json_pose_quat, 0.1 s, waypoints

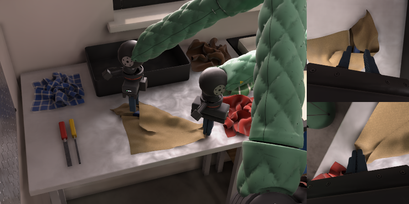R 538 258 17, 0 0 -100, 50 86 0, 2. L 655 495 50, 0 0 -100, 96 -28 0, 31. Camera -356 519 943, 75 -7 -66, -9 -100 0
{"right": {"position": [0.538, 0.258, 0.017], "rotation": [0.002, 0.260, 0.965, 0.000], "gripper": 0.002}, "left": {"position": [0.655, 0.495, 0.050], "rotation": [0.000, 0.799, 0.601, -0.001], "gripper": 0.031}}

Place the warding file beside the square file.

{"right": {"position": [0.539, 0.259, 0.017], "rotation": [0.002, 0.258, 0.966, -0.001], "gripper": 0.001}, "left": {"position": [0.654, 0.492, 0.029], "rotation": [0.001, 0.795, 0.606, 0.000]}}
